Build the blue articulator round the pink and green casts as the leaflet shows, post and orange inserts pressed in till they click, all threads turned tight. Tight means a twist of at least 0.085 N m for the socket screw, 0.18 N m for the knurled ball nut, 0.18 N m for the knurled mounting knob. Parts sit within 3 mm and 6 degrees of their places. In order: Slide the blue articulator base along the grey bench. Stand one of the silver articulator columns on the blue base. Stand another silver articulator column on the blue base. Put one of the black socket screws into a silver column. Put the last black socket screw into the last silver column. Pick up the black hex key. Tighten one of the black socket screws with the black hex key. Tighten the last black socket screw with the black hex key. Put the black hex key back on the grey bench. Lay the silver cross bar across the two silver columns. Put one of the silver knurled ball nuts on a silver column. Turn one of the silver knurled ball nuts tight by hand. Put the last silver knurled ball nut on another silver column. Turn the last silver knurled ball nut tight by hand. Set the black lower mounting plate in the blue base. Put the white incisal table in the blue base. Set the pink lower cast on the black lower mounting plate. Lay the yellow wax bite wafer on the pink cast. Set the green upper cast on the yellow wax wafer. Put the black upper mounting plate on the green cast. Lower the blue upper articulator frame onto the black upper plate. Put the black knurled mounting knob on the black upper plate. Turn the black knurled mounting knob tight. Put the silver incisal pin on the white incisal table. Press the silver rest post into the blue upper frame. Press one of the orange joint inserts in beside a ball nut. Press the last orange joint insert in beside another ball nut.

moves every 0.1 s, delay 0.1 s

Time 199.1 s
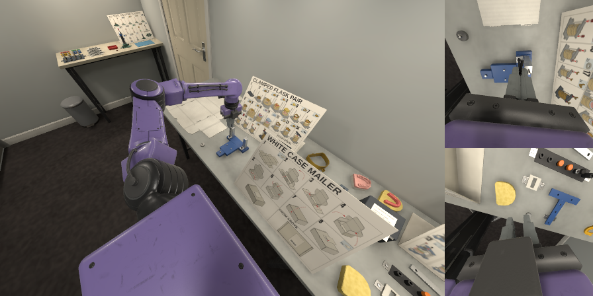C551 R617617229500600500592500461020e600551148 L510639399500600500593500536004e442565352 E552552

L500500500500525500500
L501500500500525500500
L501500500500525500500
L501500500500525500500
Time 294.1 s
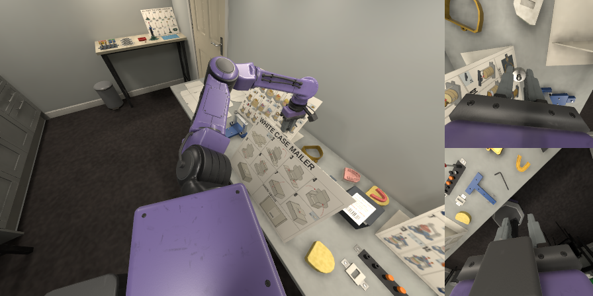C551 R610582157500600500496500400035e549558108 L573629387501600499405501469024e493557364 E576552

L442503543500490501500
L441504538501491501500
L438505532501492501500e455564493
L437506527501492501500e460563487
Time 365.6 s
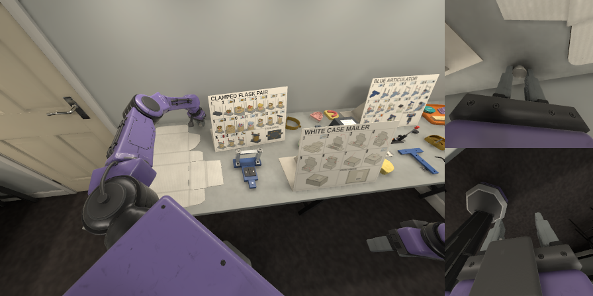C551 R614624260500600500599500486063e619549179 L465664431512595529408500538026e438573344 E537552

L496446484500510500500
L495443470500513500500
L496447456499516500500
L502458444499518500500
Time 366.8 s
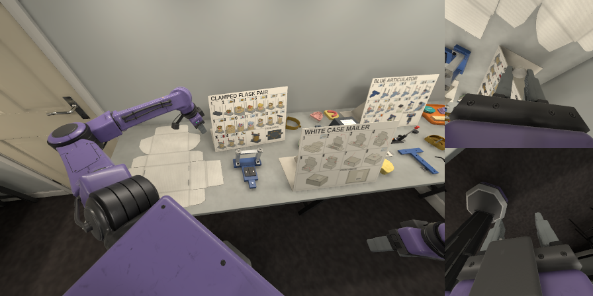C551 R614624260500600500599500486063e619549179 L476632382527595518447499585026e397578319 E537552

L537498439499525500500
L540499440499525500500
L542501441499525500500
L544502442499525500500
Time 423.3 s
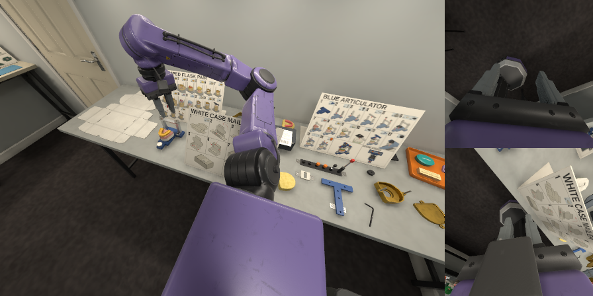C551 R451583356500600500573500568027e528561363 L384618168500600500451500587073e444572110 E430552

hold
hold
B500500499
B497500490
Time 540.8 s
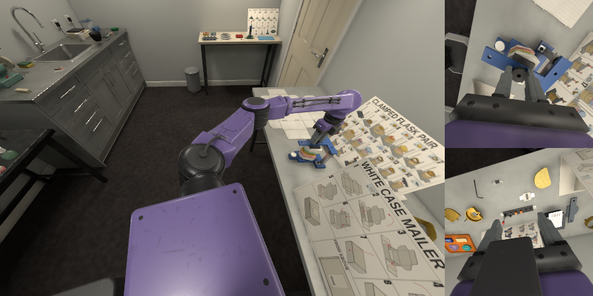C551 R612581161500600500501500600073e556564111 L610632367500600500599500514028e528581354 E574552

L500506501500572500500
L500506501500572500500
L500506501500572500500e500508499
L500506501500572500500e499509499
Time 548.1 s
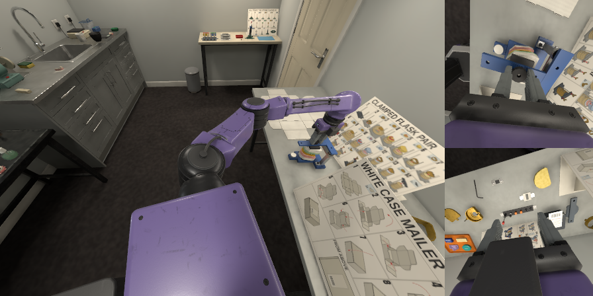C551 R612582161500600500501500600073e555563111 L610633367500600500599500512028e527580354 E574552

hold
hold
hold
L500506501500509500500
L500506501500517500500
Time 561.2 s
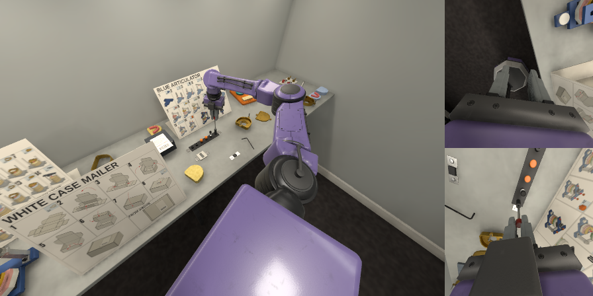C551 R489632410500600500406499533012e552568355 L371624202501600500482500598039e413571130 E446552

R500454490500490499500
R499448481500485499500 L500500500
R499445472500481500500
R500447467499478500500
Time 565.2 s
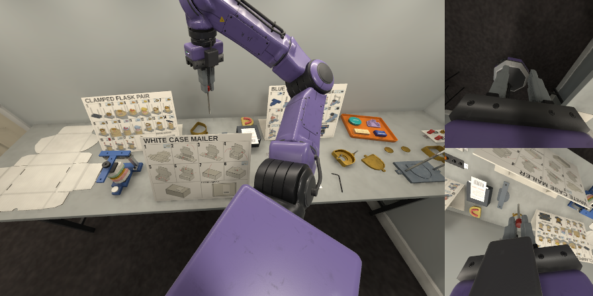C551 R487565364500600500419500441012e559551349 L371624202501600500482500598039e413571130 E446552

R500500500 B513501588
B513501586
B513501583
B512501579
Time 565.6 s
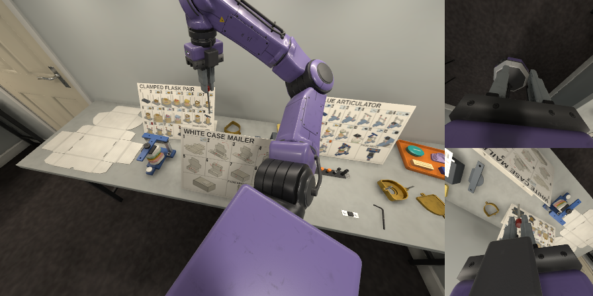C551 R487565364500600500419500441012e559551349 L371624202501600500482500598039e413571130 E446552

B511501574
B510501569
B510501563
B509501556
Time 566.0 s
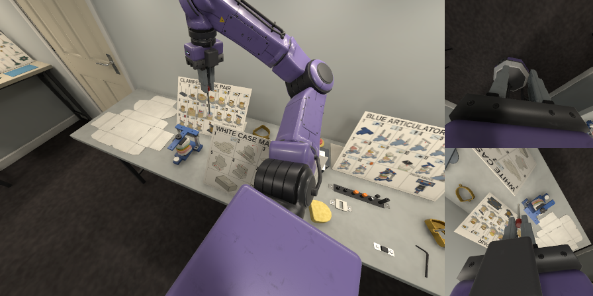C551 R487565364500600500419500441012e559551349 L371624202501600500482500598039e413571130 E446552

R501500500 L500500501 B507501549
B506501541
R502500500 B505501534
B504501525
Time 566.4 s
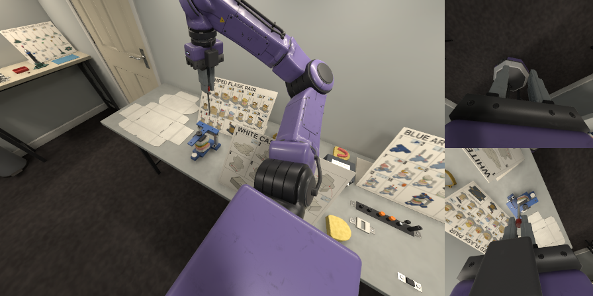C551 R487565364500600500419500441012e559551349 L371624202501600500482500598039e413571130 E446552

R502500500 B502501517
R502500500500501500500 L500500501
hold
hold
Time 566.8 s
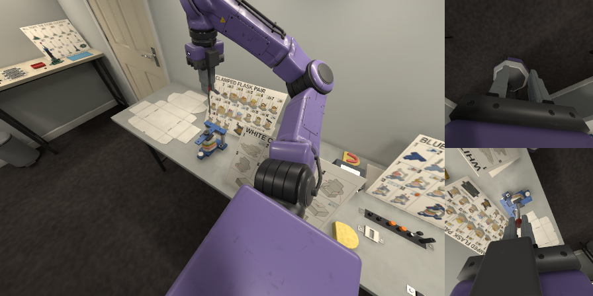C551 R488565364500600500419500442012e560551349 L371624202501600500482500598039e413571130 E446552

hold
hold
R500499500 L500500500
hold
hold
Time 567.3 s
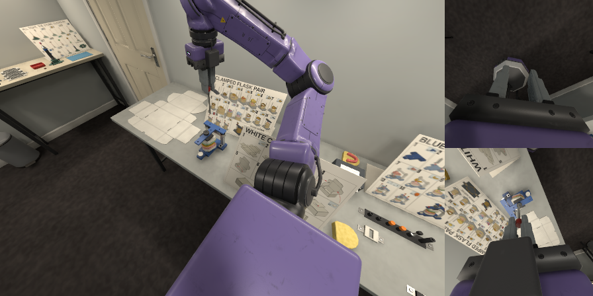C551 R488565364500600500419500442012e560551349 L371624202501600500482500598039e413571130 E446552

hold
hold
hold
R495510501500501500500 B500500500
R489521501500502500500
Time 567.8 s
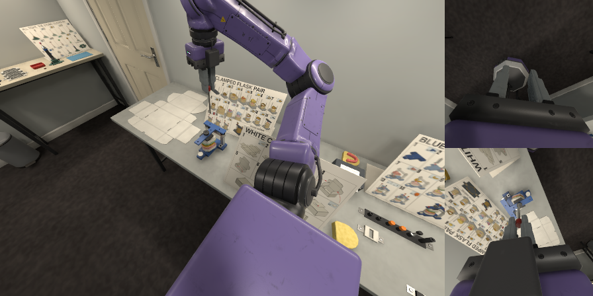C551 R488566365500600500418500442012e559551349 L371624203501600500482500598039e413571130 E446552

R481539503500505500500
R474550504500508500500
R470560505500510501500
R469563505500511501500
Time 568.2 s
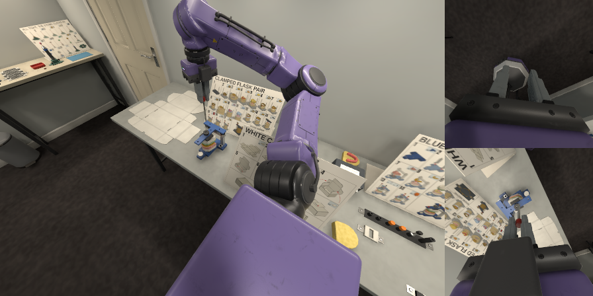C551 R480581366501600500414501449012e556556352 L371624203500600500482500598039e413571130 E446552

R470563504501511501500
R473560504501510501500
R481551502
R490539501500504501500
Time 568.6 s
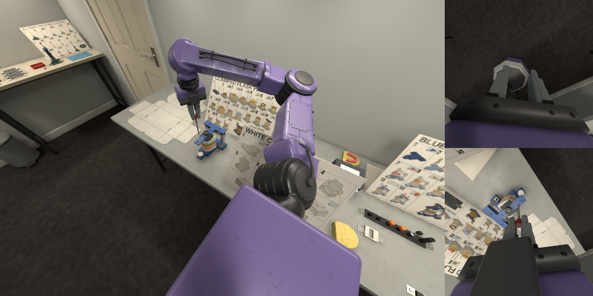C551 R471601367501600500409501459012e552559354 L371624203500600500482500598039e413571130 E446552

R496522500
hold
R500502500
hold
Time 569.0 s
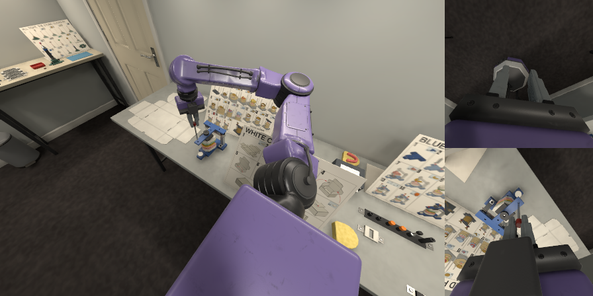C551 R470607367500600500408500460012e552561354 L371624202500600500482500598039e413571130 E446552

hold
R500501500
R500504500
R501506500500499501500
R501507500
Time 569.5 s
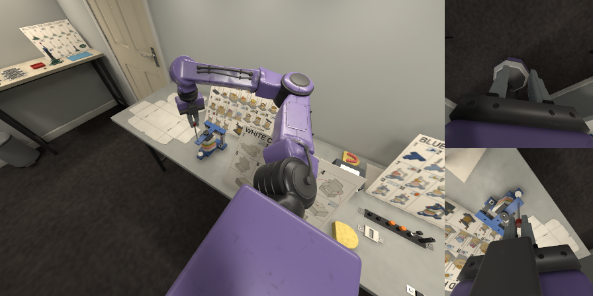C551 R470608367500600500408500460012e552561354 L371624203501600500482500598039e413571130 E446552

R501507500
R500507500
R500507500
R500507500
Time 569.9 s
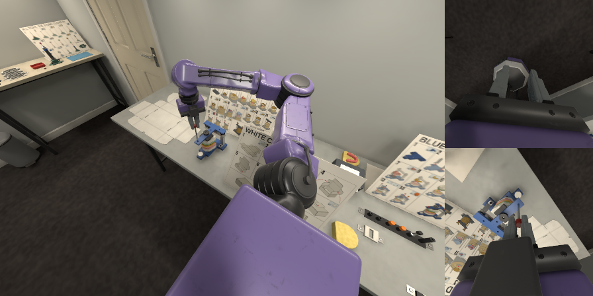C551 R470610367499600500409499459012e553562354 L371624203501600500482500598039e413571130 E446552

R500506499
hold
hold
hold
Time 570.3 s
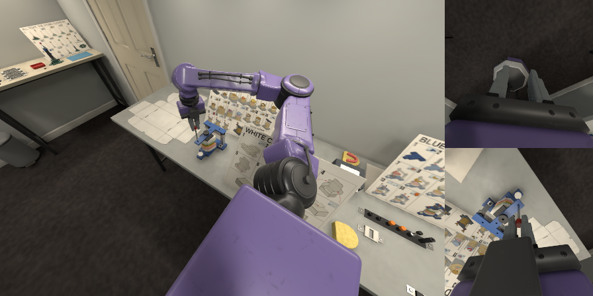C551 R470612367499600500409499459012e553562354 L371624203500600500482500598039e413571130 E446552

R500508500
R500517500
R501527500
R500532500
R501535499
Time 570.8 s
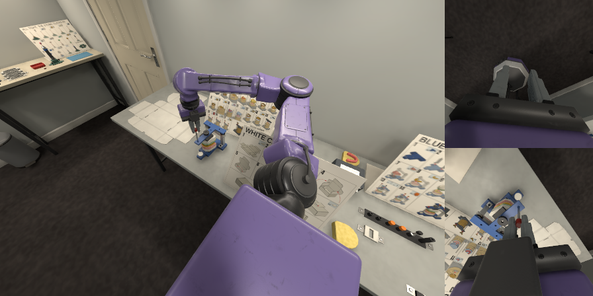C551 R470618367500600500409500459012e553564354 L371624203501600500482500598039e413571130 E446552

R500535499
R501531499
R501525500e499508501
R501516500e498508501
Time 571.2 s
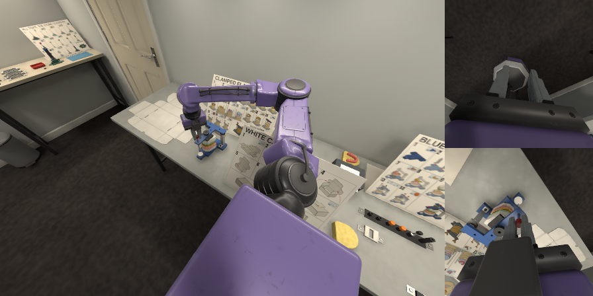C551 R470629367500600500409500459012e553566354 L371624203500600500482500598039e413571130 E446552

hold
R500502500
hold
hold
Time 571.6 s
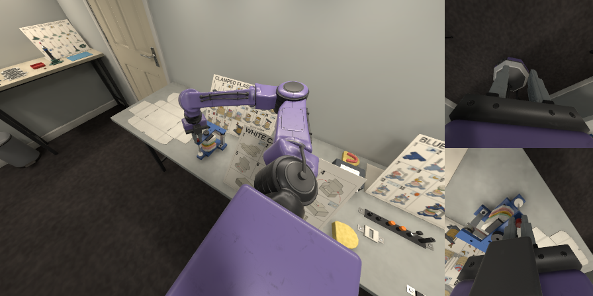C551 R470632367499600500409499459012e553567355 L371624203500600500482500598039e413571130 E446552

hold
R500502500
R500504500
R500506500
hold
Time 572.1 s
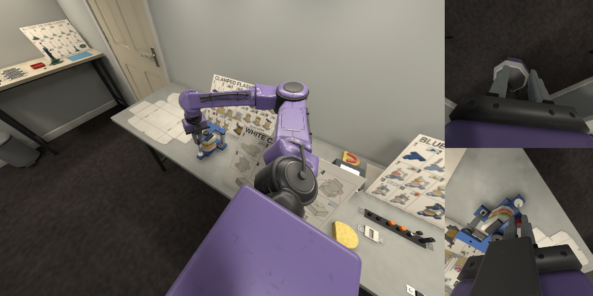C551 R470633367499600500409499459012e553567355 L371624203501600500482500598039e413571130 E446552

hold
hold
R500501500500500500511
hold
hold
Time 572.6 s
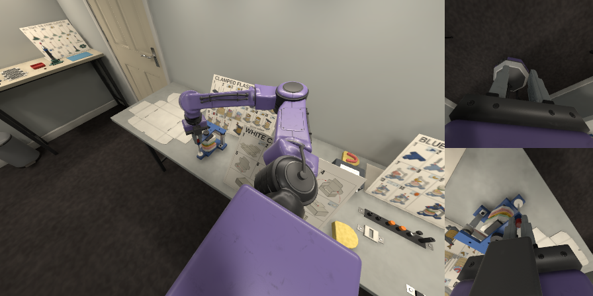C551 R470634367499600500409499459023e553568355 L371624203501600500482500598039e413571130 E446552

hold
hold
hold
R500492500
R501483500
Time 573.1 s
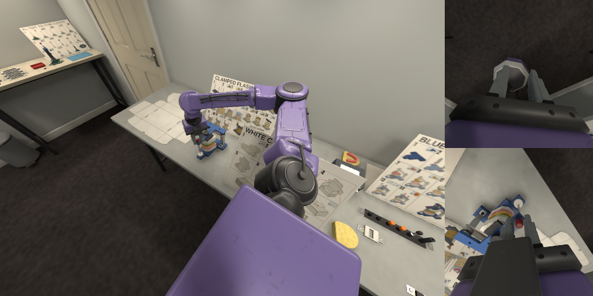C551 R470634367499600500409499459023e553568355 L371624203501600500482500598039e413571130 E446552

R505470499
R510461498500499499500
R517452497500498499500
R522446497500497499500
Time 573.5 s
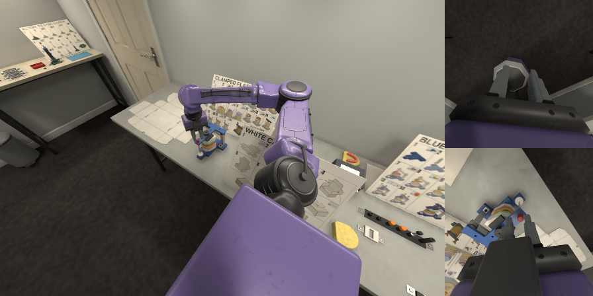C551 R472624366499600500409500459023e556566353 L371624203501600500482500598039e413571130 E446552

R526443497500497500500
R528442496500496500500
R527444496
R526449496500497499500
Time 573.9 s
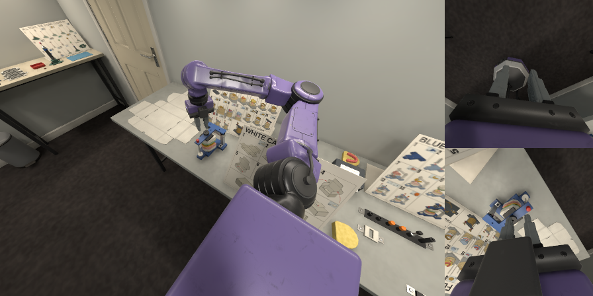C551 R479607366499600501410499456023e562566351 L371624203501600500482500598039e413571130 E446552

R520459498
R515470498499498499500
R508483499
R504492500
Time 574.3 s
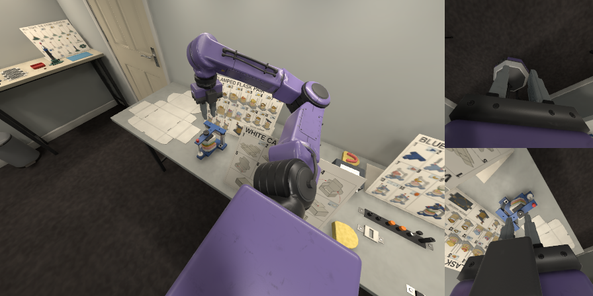C551 R487591365499600500412499453023e565565350 L371624203501600500482500598039e413571130 E446552

R501498500500500499500
hold
hold
B501500499
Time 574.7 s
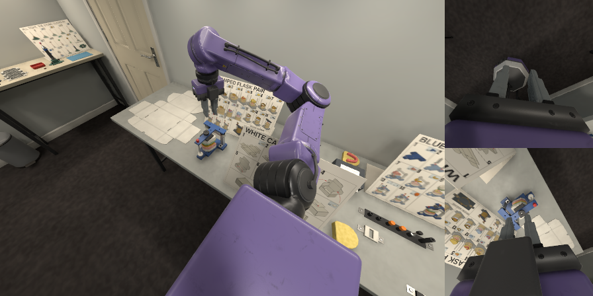C551 R488590364500600500412500453023e565565350 L371624203501600500482500598039e413571130 E446552

B507500493
B520500482
R499501502 B535499467
L496502505 B548498453
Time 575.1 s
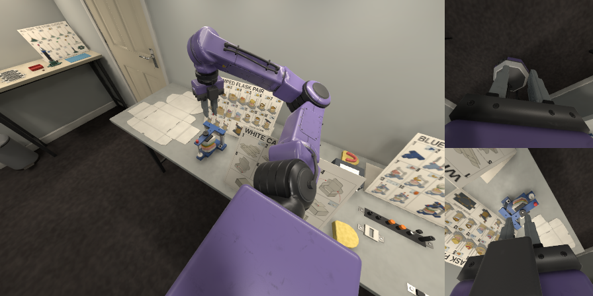C551 R487589365499600501412500453023e563565352 L370623203500600501482499598039e408571134 E446552

R496503506 B558497443
R499502504 B564496440
B566496438
B564496440
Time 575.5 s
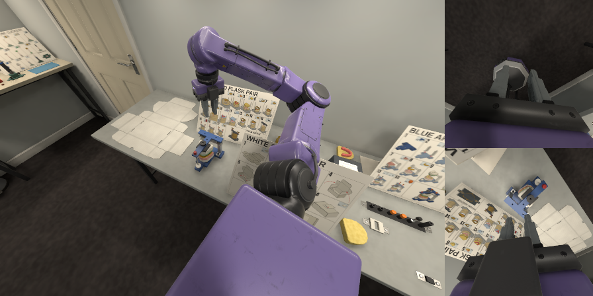C551 R488590365500600500412500453023e566565350 L371624203501600500482500598039e408571134 E446552

B559497446
B550498455
B537498467
B523499479
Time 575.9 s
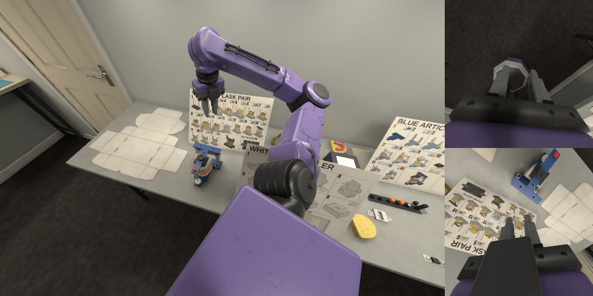C551 R488590364500600500412500453023e566565349 L371624203501600500482500598039e411571131 E446552

R503498496 L504498496 B509499491
B501499494
B499499485
R500499499 B500499471
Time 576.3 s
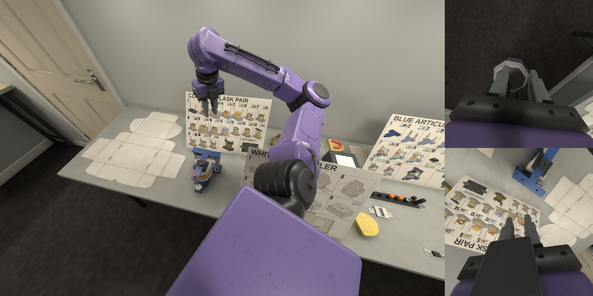C551 R488590364500600500412500453023e566565349 L371624203501600500482500598039e412571131 E446552

R499501503 L499500503 B500499460
R500502504 B500499451
B500499442
R503499499 L501499500 B501499434
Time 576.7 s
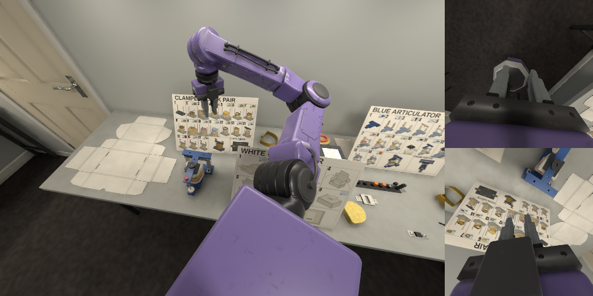C551 R488590364500600500412500453023e568565348 L371624203501600500482500598039e411571132 E446552

B501499428
B500499423
R500501501 B500499418
B500499414
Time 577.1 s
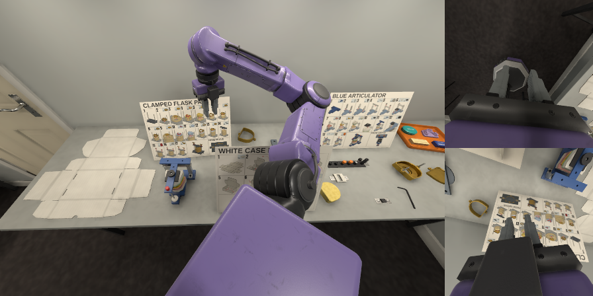C551 R488590365500600500412500453023e569565348 L371624203501600500482500598039e410571133 E446552

B501499412
B500499413
B500499414
L500500500 B500499417
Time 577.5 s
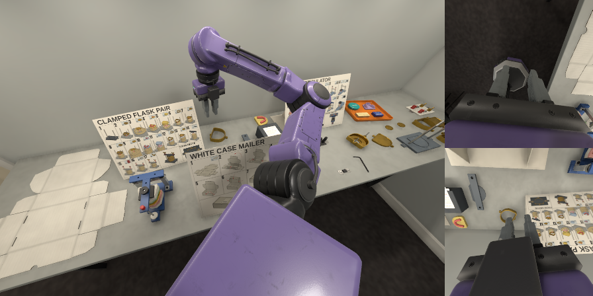C551 R488590365500600500412500453023e569565348 L370624203501600500482500598039e409571133 E446552

B501499420
B500499426
B500499432
B500499440
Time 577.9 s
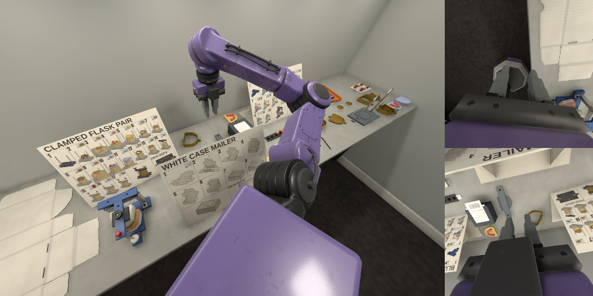C551 R488590365500600500412500453023e568565348 L371624203501600500482500598039e410571132 E446552

R500499499 B500499447
L500500499 B499499458
R498499499 B499499467
L500500498 B500499478
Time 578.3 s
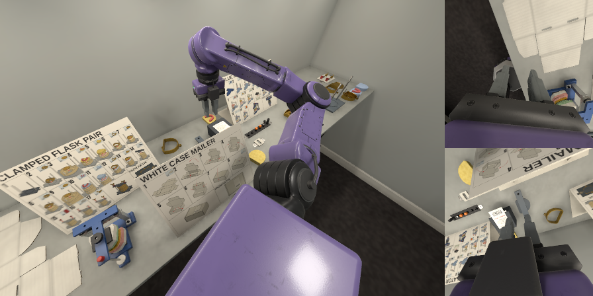C551 R488590365500600500412500453023e566565349 L371624203501600500482500598039e411571131 E446552

B500499488
R498500500 L499501498
hold
hold
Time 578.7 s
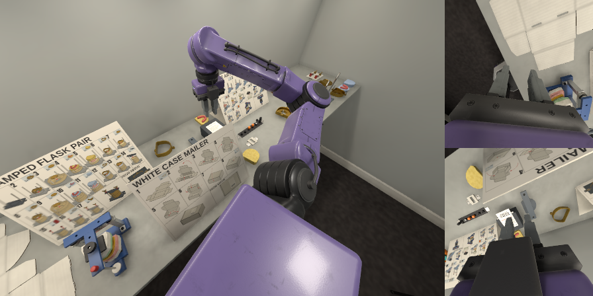C551 R488590364500600500412500453023e565565349 L371624203501600500482500598039e413571130 E446552

hold
hold
hold
hold
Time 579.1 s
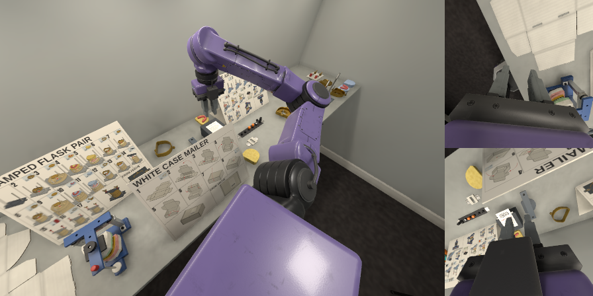C551 R488590365500600500412500453023e565565350 L370624202500600500482500598039e413571130 E446552

R507505506500503500500 B500500500
R515511514500506500500
R527520525500512500500
R535526533500517500500
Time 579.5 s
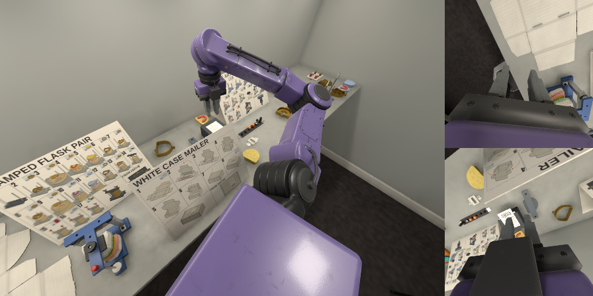C551 R492593368500600500409500458023e568568349 L371624203501600500482500598039e413571130 E446552

R539529537500521500500
R539529537500523500500
R536527534500524500500
R534526532500524499500
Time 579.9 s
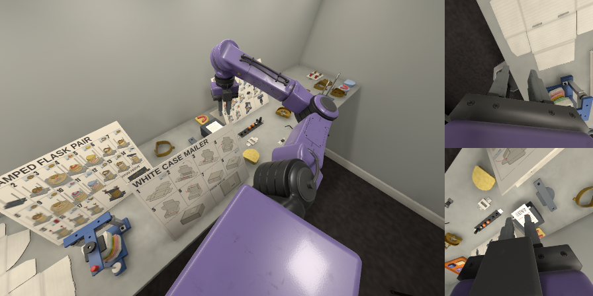C551 R504603381499600500401499483023e575575344 L370624202501600500482500598039e412571130 E446552

R532524530500524499500
R531523529501524499500
R530522528501524500500
R530522528501524500500
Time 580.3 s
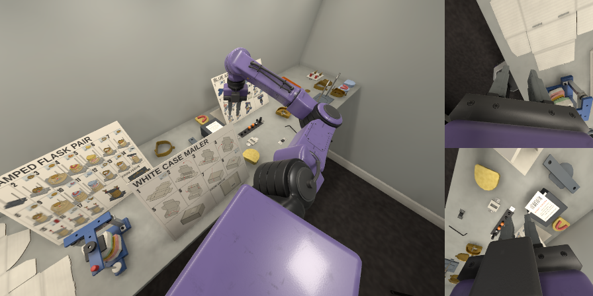C551 R515611391500600500401500511023e578579341 L370624202501600500482500598039e413571130 E446552

R530522528500524500500
R529522528500524500500
R529522527500524500500
R529522527501524500500
